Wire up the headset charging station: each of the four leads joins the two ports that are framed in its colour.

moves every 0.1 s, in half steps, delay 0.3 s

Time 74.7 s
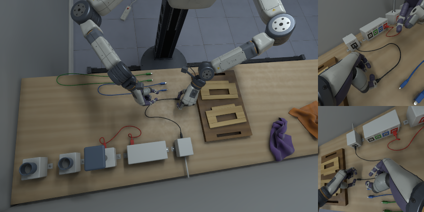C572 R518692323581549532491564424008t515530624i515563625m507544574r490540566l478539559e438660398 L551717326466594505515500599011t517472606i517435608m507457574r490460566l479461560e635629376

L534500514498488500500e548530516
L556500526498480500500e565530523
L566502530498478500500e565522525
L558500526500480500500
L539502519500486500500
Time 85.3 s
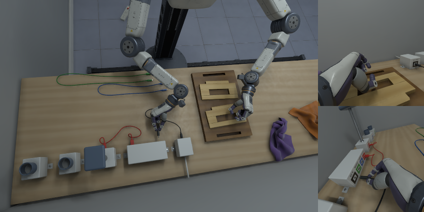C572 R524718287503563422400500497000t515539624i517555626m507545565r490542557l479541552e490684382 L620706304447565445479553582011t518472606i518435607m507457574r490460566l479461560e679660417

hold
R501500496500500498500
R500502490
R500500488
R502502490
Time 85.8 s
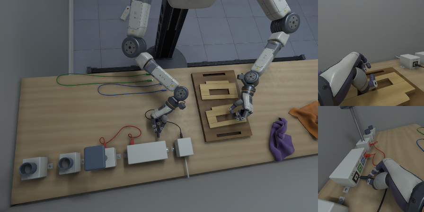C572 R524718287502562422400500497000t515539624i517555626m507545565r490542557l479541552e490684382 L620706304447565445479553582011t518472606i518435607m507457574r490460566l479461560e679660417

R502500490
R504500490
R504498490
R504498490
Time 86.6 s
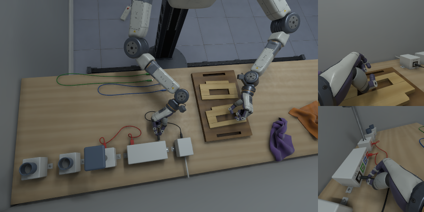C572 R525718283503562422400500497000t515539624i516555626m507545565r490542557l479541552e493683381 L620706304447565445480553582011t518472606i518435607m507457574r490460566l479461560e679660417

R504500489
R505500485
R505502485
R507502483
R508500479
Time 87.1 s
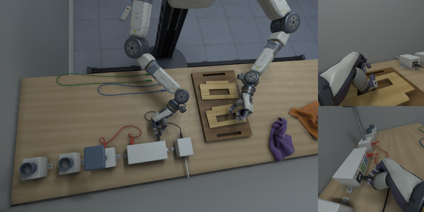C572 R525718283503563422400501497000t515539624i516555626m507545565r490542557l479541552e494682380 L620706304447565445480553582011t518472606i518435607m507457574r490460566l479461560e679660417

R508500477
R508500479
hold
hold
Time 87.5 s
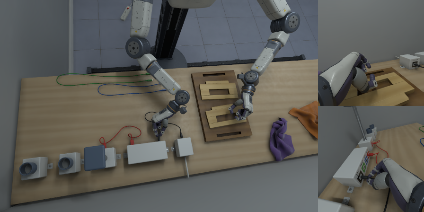C572 R525719281502563422400500498000t514540624i516556626m507545565r490542557l479541552e495682379 L620705305447565445480553582011t518472606i518435607m507457574r490460566l479461560e679660417

hold
R506498489
R503498492
R501498496
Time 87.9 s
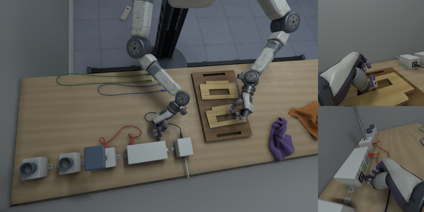C572 R525719281502563422400500498000t514541624i516557627m507545565r490542557l479541552e496681379 L620705305447565445480553582011t518472606i518435607m507457574r490460566l479461560e679660417

R500498500
R500498502
R499500504
hold
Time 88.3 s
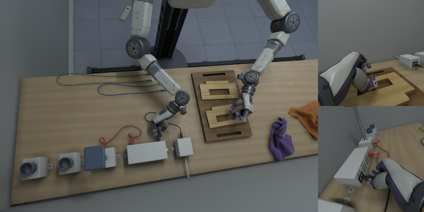C572 R525718281502563422400501497000t514541624i516557627m507545565r490542557l479541552e495682380 L620706304447565445479553582011t518472606i518435607m507457574r490460566l479461560e679660417

hold
hold
L500476500
L500454500e514476502
L502442500e516472503
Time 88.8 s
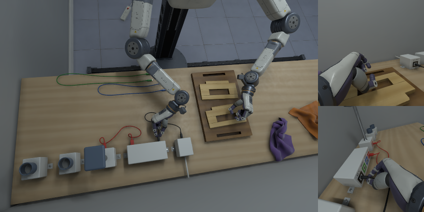C572 R525719281503562422400501497000t515540624i516556626m507545565r490542557l479541552e494682380 L620706304447565445479553582011t518472606i518435607m507457574r490460566l479461560e679660417

L502456502e513480506
L500470500e508484501
Le502494500
hold
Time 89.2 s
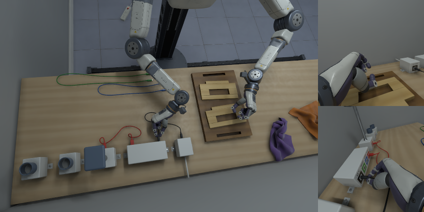C572 R525719281503562422400501497000t515540624i516556626m507545565r490542557l479541552e494682380 L620698304447565445479553582011t518472606i518435607m507457574r490460566l479461560e681656417

hold
hold
Lt500500502i500498503
Lt500506509i498491511
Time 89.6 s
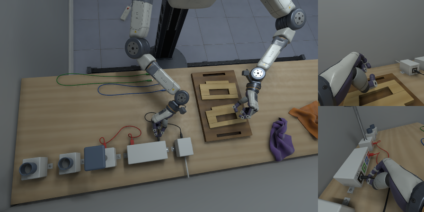C572 R525719281503562422400501497000t515540624i516556626m507545565r490542557l479541552e494682380 L620696304447565445480553582011t518472606i518435607m507457574r490460566l479461560e682655417

Lt499520517i497476517
Lt498534516i498467514
Lt500531509i500473506
Lt498522501i501484499
Lt498510498i500493498
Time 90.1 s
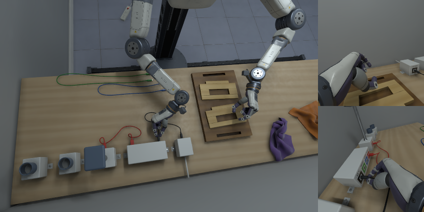C572 R525719281503562422400501497000t515540624i516556626m507545565r490542557l479541552e494682380 L620696304447565445480553582031t518483619i515418623m507457574r490460566l479461560e682655417

Li500496499
hold
hold
R500498500t500504498i501492497m500500501r500500501l500500501 L486500510502502500500t500484501i500511501
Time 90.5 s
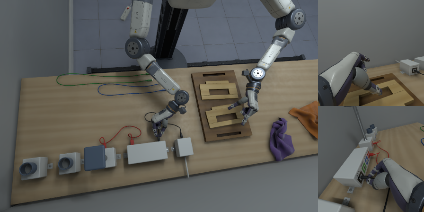C572 R525719281503562422400501497000t515540624i516556626m507545565r490542557l479541552e494682380 L620696304447565445480553582070t515511623i515395624m507457574r490460566l479461560e682655417

R500498498t500499499i500498498m500501503r500500503l500500503 L468502519506502501500i500517502
Rt500493500i499505499m500499507r500499504l500499503 L446502533510502504500t500485501i500516501
R500496502t500491501i499507500m500499504r500498507l501498506 L430504541511502504500t500488500i500513500e499470480
R500484514t500491501i499507500m500500503r500499505l500499505 L421506547513504504500t500487500i500512500
R497470532502498498500t500496500m499500502r500499504l500499504e466502506 L420506549516504503500t500487500i500512500
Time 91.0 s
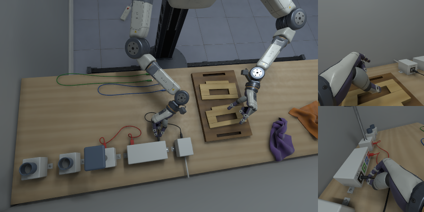C572 R525719281503562422400500497000t515539624i516556626m507545566r490542558l478541553e494682380 L618696306446565447480552583055t515500624i515405625m507457574r490460566l479461560e682654417

R495448554505490495500i500501500r500500502e432502517 L419506549517504505500t500489500i500512500
R488432571510478492500m500500502e404500526 L419504549515502505500t500491500i500512500
R484438570515464486500m500500502e386496535 L417504549515502505500t500492500i500510500
R482456560518452481500 L419504549516504503500t500492500i500505500
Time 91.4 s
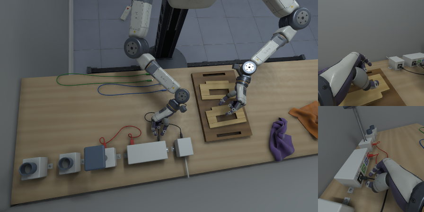C572 R525716284503563422400501497008t515530624i515563625m507544571r490540565l478539559e492683381 L604697314444568453480544588032t515486624i515421625m507457574r490460566l479461560e681649413

R482472546520446479500 L419506547516504503500t500497500i500503500
R483476540522444477500 L419508547515504505500t500501500e470500464
R486478536522446479500 L419506547515504505500t500496499i500507499r500500499l500500499
R486478536520446477500 L419504547515504505500t500499500i500501500r500499500l501500500
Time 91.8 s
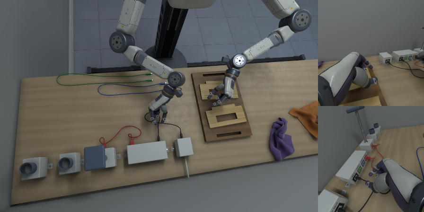C572 R523705297528568432404512473008t515531624i515563626m506544574r490540566l478539560e468681388 L586698325441571462481533592015t515474625i515433625m507457574r490460566l479461560e677647405

R486480536520446477500e415448534 L419504547515504505500t500494499i500505499r500500499l500500499
R484480534520446477500 L421506547515502505500t500500501i500497500r500500501l500500501
R486480532522446479500 L419506547515502505500e452512463
R488482532522444479500 L419506547515502505500t500502500e448512463
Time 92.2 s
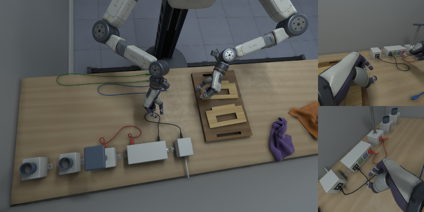C572 R522701305554570454419528448008t515531624i516563626m506544574r490540566l478539560e455676394 L573699333438573470482524595011t515472624i515437625m507457574r490460566l479461559e672648400

R488480532522446477500 L419506547515504505500e445512464
R486482532520446477500 L419510547516504503500e443516466
R488480532520448479500 L421516545516504503500e438522471
R491482531518452481500 L424526542513502504500e437528475
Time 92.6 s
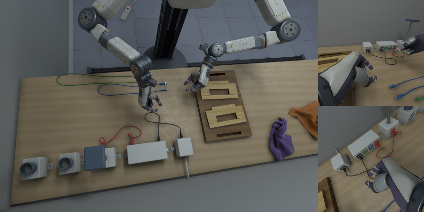C572 R520698312574566486446545429008t515531624i516563626m506544574r490540566l478539560e442666398 L558700342435573478483514597012t515472625i515434625m507457574r490460566l479461560e663650394

R496486526515462484500 L436542532511502504500
R497492518510474490500 L450556522
R498494510505486495500 L470552509
L485540504
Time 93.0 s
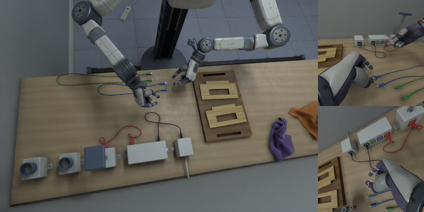C572 R518693320582554520478560423008t515531624i516563626m506544574r490540566l478539560e439662399 L543703351433573487484504599012t515473624i515434625m507457574r490460567l479461560e652654388

L496520499
hold
hold
hold
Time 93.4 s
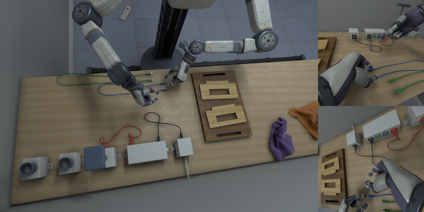C572 R518692323581549532491564424008t515531624i516563626m506544574r490540566l478539560e439662399 L535713354433573489485501599012t515473624i515434625m507457574r490460567l479461560e645662388

R502502498 L526494504502500500500e524486504
R506502499 L556486508e552478515
L595478514e588464531
R508500499 L617472518500498500500e609460549
L632468521e621450565
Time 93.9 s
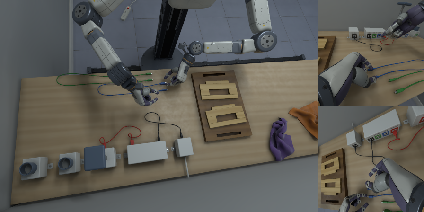C572 R518692323581549532491564424008t515531624i516563626m506544574r490540566l478539560e440662398 L538713354433573490485500599012t515473624i515434625m507457574r490460567l479461560e649660389

R502500500500500498500 L634468521e620446580
L636468521e616438593
L634468521e606436603
L637466519502498500500e598432614
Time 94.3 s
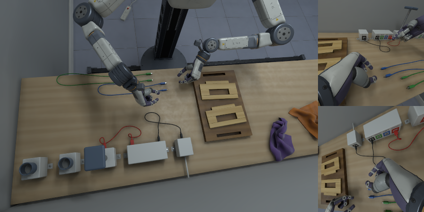C572 R519692323581549532491564424008t515531624i516563626m506544574r490540566l478539560e440662398 L556708357433573489484500599012t515473624i515434625m507457574r490460567l479461560e664655397

L634466521e583434622
L630468520e571434628
L619472518e554440621
L593478514
